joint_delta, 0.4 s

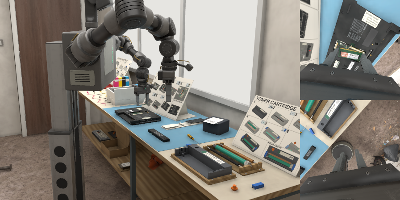R joints 127 41 -122 123 -70 19 -12, 449 -290 1143, 0 0 -100, 0 -100 0, 30. L joints 68 93 -104 124 -58 -18 -111, 237 525 903, 0 0 -100, -73 -69 0, 67. Torso joints 835. Base. Camera 500 -1608 1457, -10 97 -24, 100 10 0

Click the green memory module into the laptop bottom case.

R500500500500500500500500 L439533435489632470301494
